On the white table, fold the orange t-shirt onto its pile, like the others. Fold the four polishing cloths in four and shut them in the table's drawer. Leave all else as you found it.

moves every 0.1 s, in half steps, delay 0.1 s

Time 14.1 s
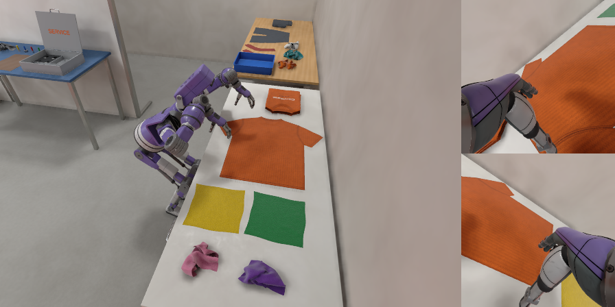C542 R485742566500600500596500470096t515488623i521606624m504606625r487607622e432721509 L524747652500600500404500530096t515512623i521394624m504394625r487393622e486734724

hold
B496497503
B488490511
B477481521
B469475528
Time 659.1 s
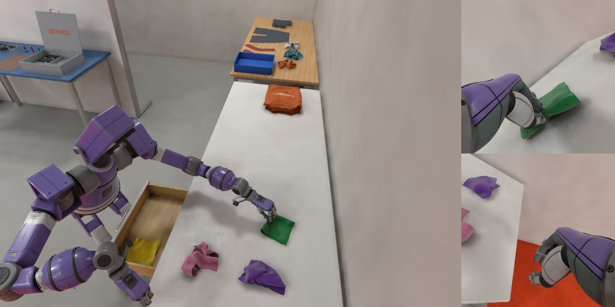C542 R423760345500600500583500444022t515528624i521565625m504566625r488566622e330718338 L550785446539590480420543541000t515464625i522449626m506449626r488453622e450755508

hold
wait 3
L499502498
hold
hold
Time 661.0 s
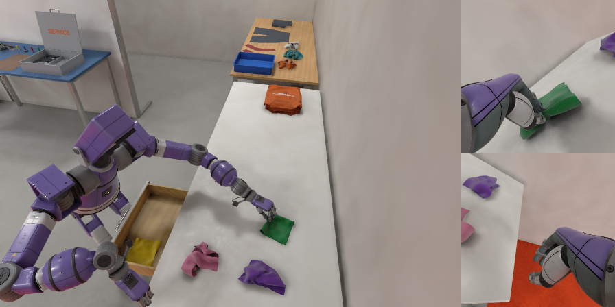C542 R423760345500600500583500444022t515528624i521565625m504566625r488566622e330718338 L550785446539590480420544541000t515464625i522449626m506449626r488453622e457739515

hold
hold
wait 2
L495500504500498500500
L489500510500496500500
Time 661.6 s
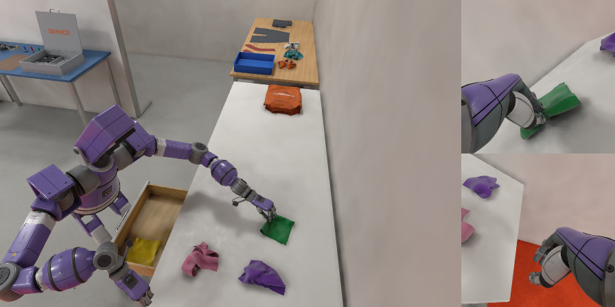C542 R423760345500600500583500444022t515528624i521565625m504566625r488566622e330718338 L550785446539590480420544541000t515464625i522449626m506449626r488453622e457739516

L483498519500492500500
L477496523500490500500
L470496528499490498500
L466496530499488498500
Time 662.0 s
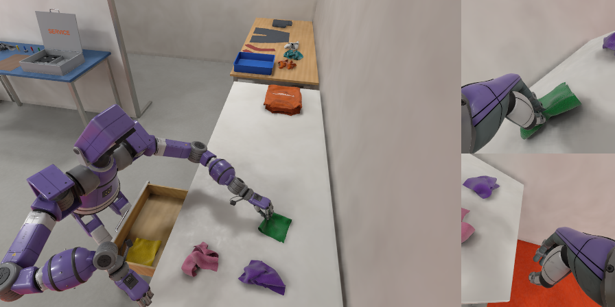C542 R423760345500600500583500444022t515528624i521565625m504566625r488566622e330718338 L546785450540590482418544536000t515464625i522449626m506449626r488453622e454741522

L467498531499486498500
L466498530500488500500e485496535
L464500528500490500500e486492537
L464500530500490500500e485492535
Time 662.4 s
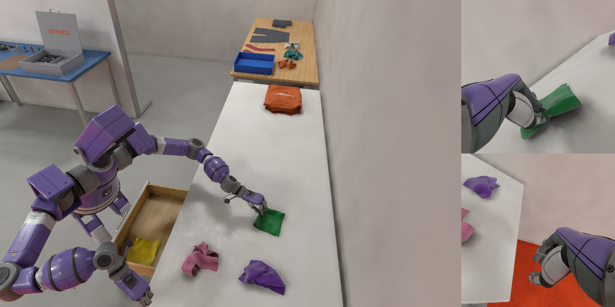C542 R423760345500600500583500444022t515528624i521565625m504566625r488566622e330718338 L538784457543589486415545528000t515464625i522449626m506449626r488453622e450741531

L464500528500490500500
L464498528500490500500
L461502527500492500500
L465500526500492500500
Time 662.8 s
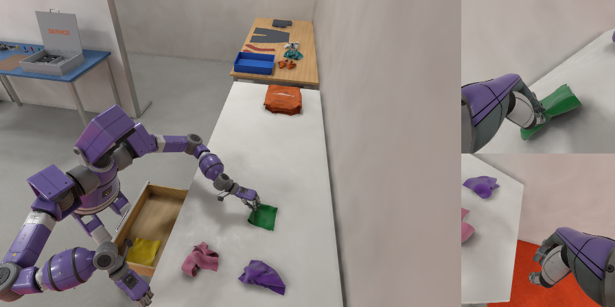C542 R423760345500600500583500444022t515528624i521565625m504566625r488566622e330718338 L530784463544589489414546522000t515464624i522449626m506449626r488453622e447739537

L467500525501492502500
L472502521501494502500
L478502515500496500500
L484500510500496500500
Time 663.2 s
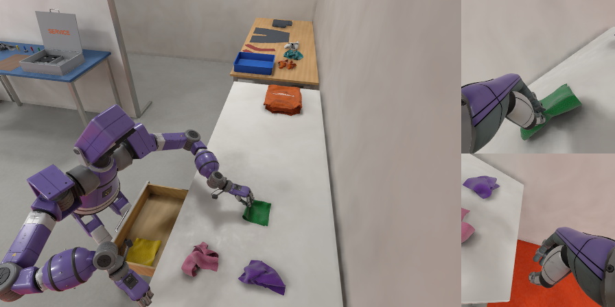C542 R423760345500600500583500444022t515528624i521565625m504566625r488566622e330718338 L524784468544589491413545518000t515464624i522449626m506449626r488453622e444737542

hold
hold
L500500500
hold
hold
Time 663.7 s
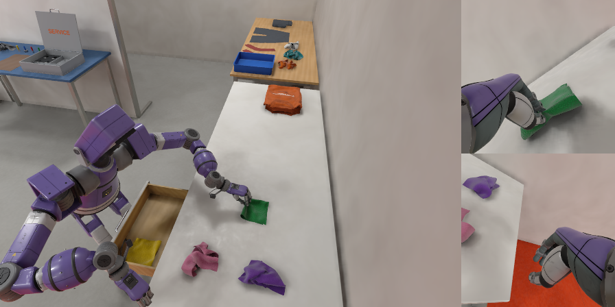C542 R423760345500600500583500444022t515528624i521565625m504566625r488566622e330718338 L522784469544589492412545516000t515464624i522449626m506449626r488453622e444736543

hold
B497499500
B489495500
B479489500
B468483500
B458479500
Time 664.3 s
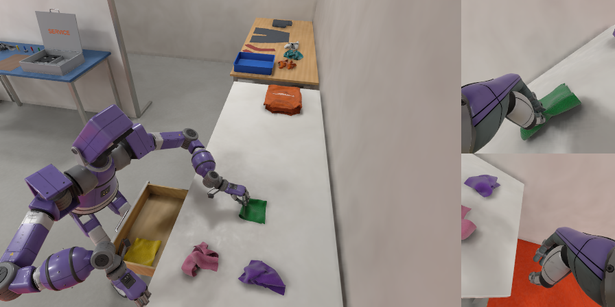C542 R417761346500600500583500444022t515528624i521565625m504566625r488566622e321718339 L516785470544589492412545516000t515464624i522449626m506449626r488453622e435736544

B451475500
B446472500
B442470500
B442470500
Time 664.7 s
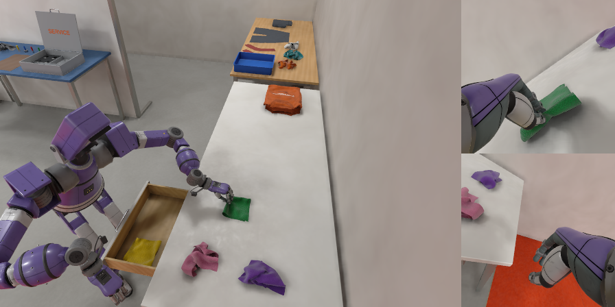C542 R393760349500600500583500444022t515528624i521565625m504566625r488566622e295718342 L492784473544589492412545516000t515464624i522449626m506449626r488453622e410736547

B443471500
B446473501
B452476501
B458479500
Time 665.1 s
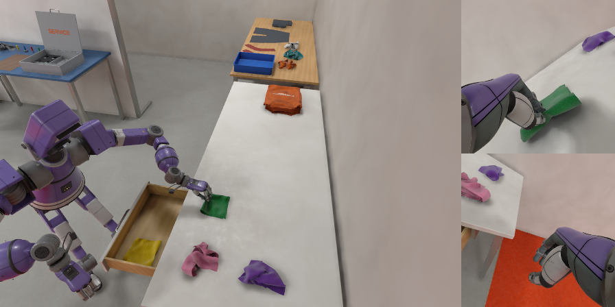C542 R365760353500600500583500444022t515528624i521565625m504566625r488566622e270718346 L465784477544589492412545516000t515464624i522449626m506449626r488453622e384736551

B468484500
B478488500
B489494500
hold
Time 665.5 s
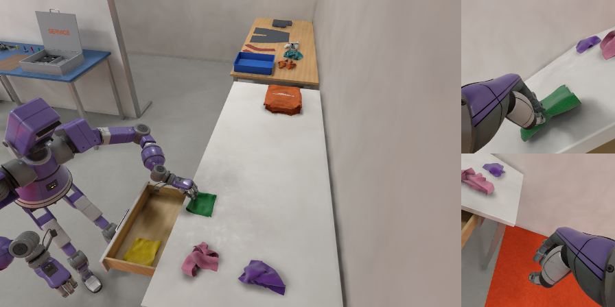C542 R351760355500600500583499444022t515528624i521565625m504566625r488566622e258718347 L450784479544589492412545516000t515464624i522449626m506449626r488453622e372736552

hold
hold
hold
hold
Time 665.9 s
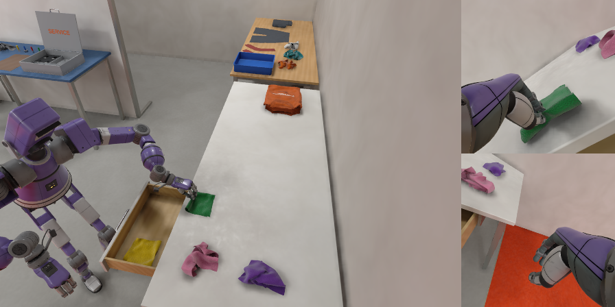C542 R352760355500600500583500444022t515528624i521565625m504566625r488566622e259718347 L451784479544589492412545516000t515464624i522449626m506449626r488453622e373736552

hold
hold
L494500500
L486500503
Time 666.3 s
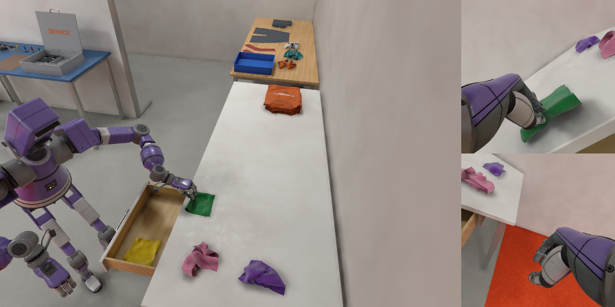C542 R352760355500600500583500444022t515528624i521565625m504566625r488566622e258718347 L451784479544589492412545516000t515464624i522449626m506449626r488453622e372736552

L478500504
L472502506
L465502504501500502500
L462502506
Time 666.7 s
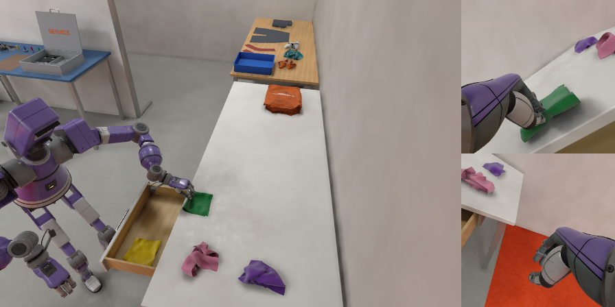C542 R352760355500600500583500444022t515528624i521565625m504566625r488566622e258718347 L446784479544589492412545516000t515464624i522449626m506449626r488453622e371735555

L460502506
L460504506
L462504506
L462506507501500502500
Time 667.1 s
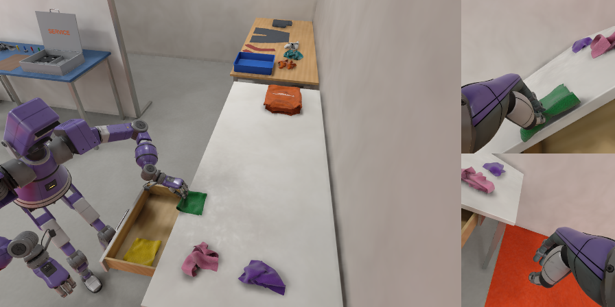C542 R352760355500600500583500444022t515528624i521565625m504566625r488566622e258718347 L437785481544590492412544516000t515464624i522449626m506449626r488453622e369732558

L462508507501502504500
L460508508
L460512508500500504500
L462514507500500506500
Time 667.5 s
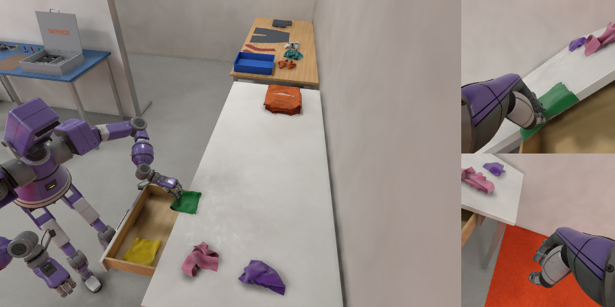C542 R352760355500600500583500444022t515528624i521565625m504566625r488566622e258718347 L429786482542590492411543517000t515464624i522449626m506449626r488453622e367729561

L463518505
L466518506501500504500
L469520507502498506500
L472522506502500506500
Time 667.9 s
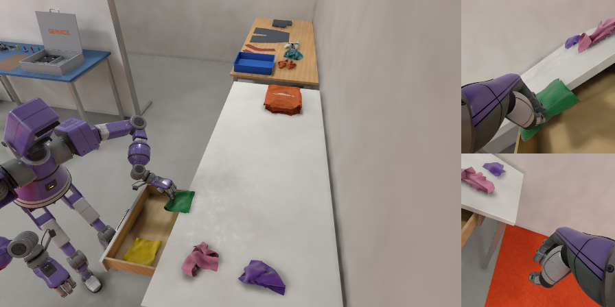C542 R352760355500600500583500444022t515528624i521565625m504566625r488566622e258718347 L421790484539592493410540517000t515464625i522449626m506449626r488453622e366729562

L474528503502500506500
L474530505500500506500
L476534505500500506500
L478534504500500506500
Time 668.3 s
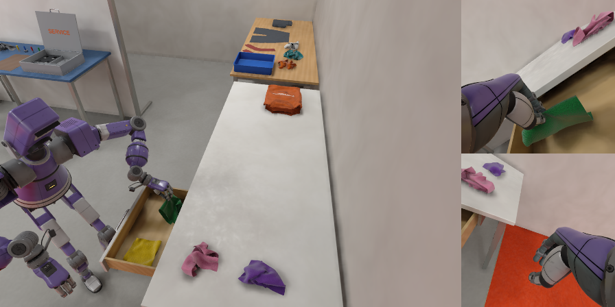C542 R352760355500600500583500444022t515528624i521565625m504566625r488566622e258718347 L415796485535593493408536518000t515464625i522449626m506449626r488453622e365731562

L478534504502500506500
L478536504502500506500
L481534505500500506500
L480534503501500508500e500508496
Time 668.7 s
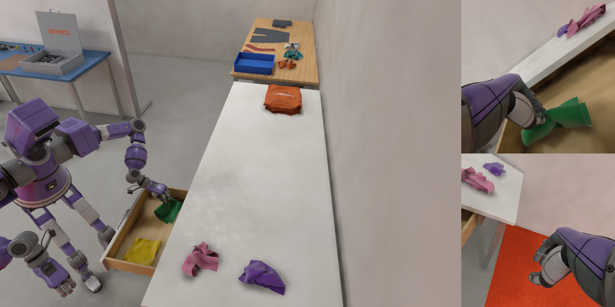C542 R352760355500600500583500444022t515528624i521565625m504566625r488566622e258718347 L410804486531595494407531518000t515464625i522450626m506449626r488453622e364734562

L480534503503500508500
L478534504503500508500
L476532505500500506500
L474528505500500506500
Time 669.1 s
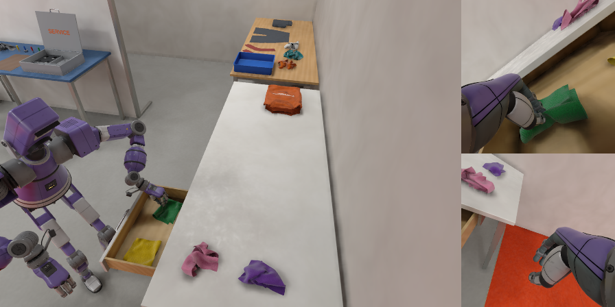C542 R352760355500600500583500444022t515528624i521565625m504566625r488566622e258718347 L405811487526597495405526518000t515464625i522450626m506449626r488453622e364737561

L474524505500500506500
L476520505502500506500
L482514504502500506500
L488510502
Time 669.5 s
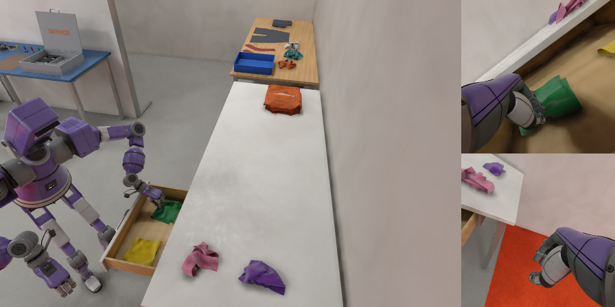C542 R352760355500600500583500444022t515528624i521565625m504566625r488566622e258718347 L400816488522598496404522519000t515464625i522450626m506449626r488453622e362738561

hold
L496504501
hold
hold
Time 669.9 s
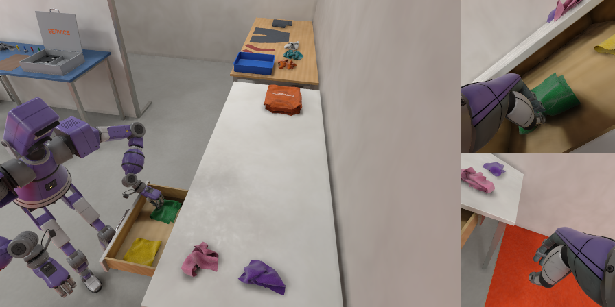C542 R352760355500600500583500444022t515528624i521565625m504566625r488566622e258718347 L399816488521598496404522519000t515464625i522450626m506449626r488453622e362738561

L500500500500500500500
hold
hold
hold
L500500500
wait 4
L500502500501500502500t504467485i497519491m499510494r500498500
L500502500500500504500t502485494i499503498m499498498r499489501
L502502499500500506500t501504499i499488500m498488500r499484501
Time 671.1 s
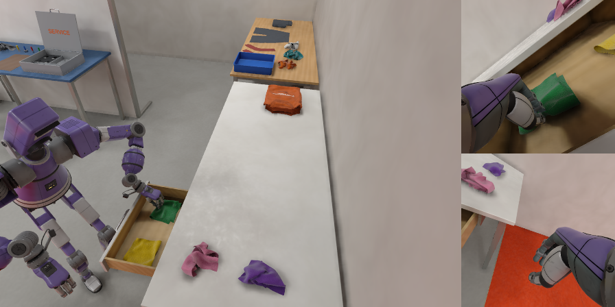C542 R352760355500600500583500444022t515528624i521565625m504566625r488566622e258718347 L399816488520598496404520519000t514463624i522449626m505448626r487451622e362738561

L502500499t501511500i499484500m499488500r500481501
L502498499501500504500t501514501i499483499m499485500r501489499
Lt500510501i500490500m500492500r501494499
L500498500t500503501i500497500
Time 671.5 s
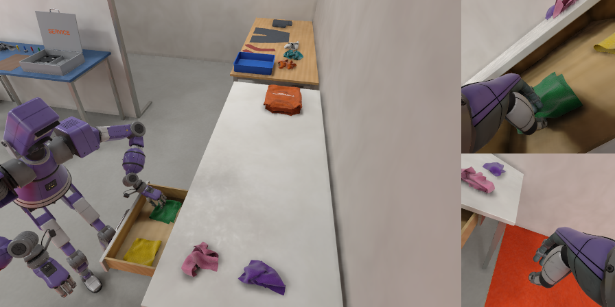C542 R352760355500600500583500444022t515528624i521565625m504566625r488566622e258718347 L399816488517599497403517519027t515474624i521432625m504433625r488433622e363737561

Li500501500
Lt500499500
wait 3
L500492500
L498482501
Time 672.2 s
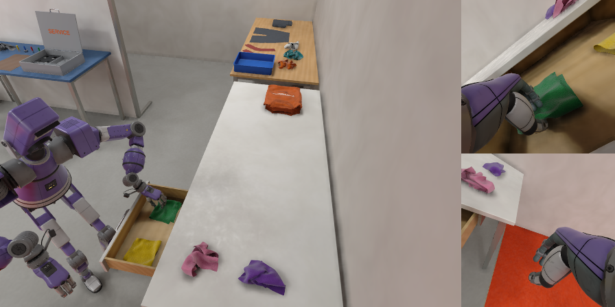C542 R352760355500600500583500444022t515528624i521565625m504566625r488566622e258718347 L399816488517599497403517519026t515474625i521432625m504432626r488433622e363737561

L498472501499498498500
L496462501499498496500
L498454501497502492500
R503500501 L499450498497504491500
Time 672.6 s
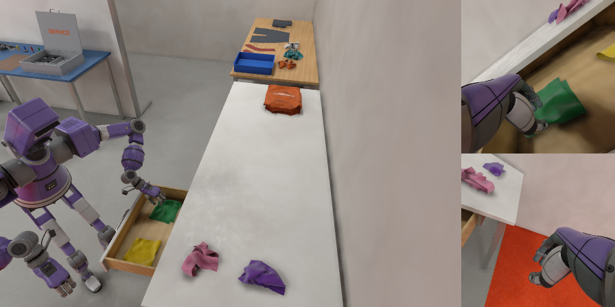C542 R352760355500600500583500444022t515528624i521565625m504566625r488566622e258718347 L398808488520598496404520519026t515474625i521432625m504432626r488433622e364732563

R505500502500498500500 L504448494498506490500
R506498504 L509448490498508488500
R508496505 L514448486495510487500
R512496508500498500500 L517448483495510487500
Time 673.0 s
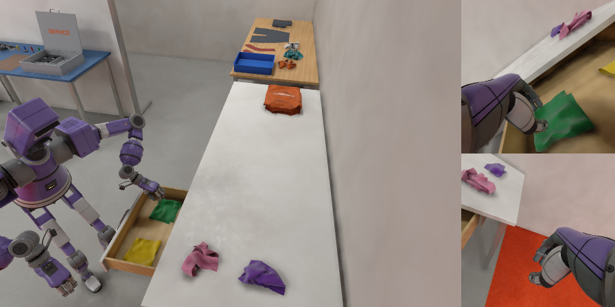C542 R353760356500600500583500445022t515528624i521565625m504566625r488566622e260718347 L400796486528596492407529523026t515474625i521432625m504432626r488433622e364725564

R514498510 L518450480497510486500
R514498510500498500500 L517454477497510486500
R514496508504498499500 L519458476495510487500
R514494508508496497500 L517462477495510487500
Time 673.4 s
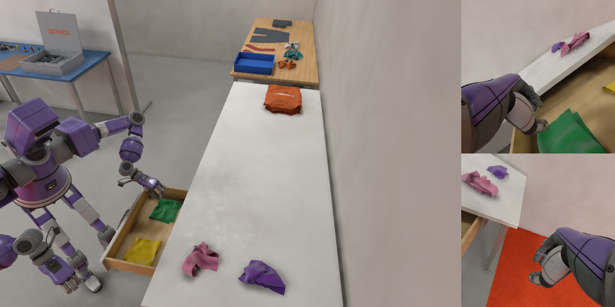C542 R356759357500600501584500446022t515528624i521565625m504566625r488566622e263719347 L405786481537592487413539529026t515474625i521432625m504432626r488433622e365722565

R517494511510494498500 L516466473495510487500
R519494512514494497500 L515466467495510487500
R521494511516494496500 L516470462494510489500
R521494511515492494500 L515472458494510489500
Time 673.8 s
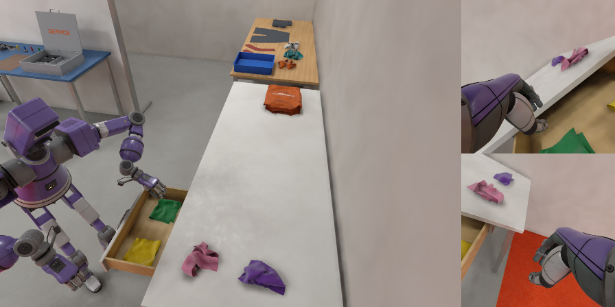C542 R360758360502599510586503450022t515528624i521565625m504566625r488566622e265719347 L408779474543588481419547534026t515474625i521432625m504432626r488433622e366724564

R524492514515492494500 L518472455496510489500
R525492516514494497500 L517476453496510489500
R524492514514494497500 L515480454494508489500
R522492513511494496500 L513484459495508491500e509528479
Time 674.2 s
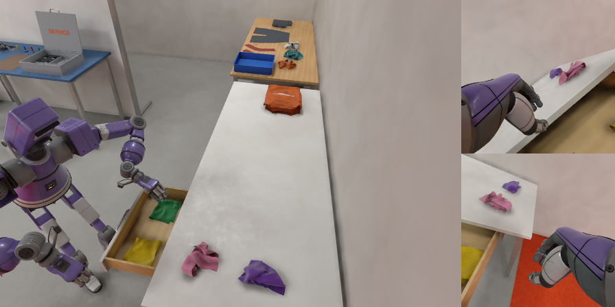C542 R365756364504598521589506455022t515528624i521565625m504566625r488566622e268719348 L412774464549584475425555537026t515474625i521432625m504432626r488433622e367731560

R516496509508496497500 L510488469497506492500e509520484
R511498507506498498500 L506494476498504494500e506516487
R506498504 L502498489
hold
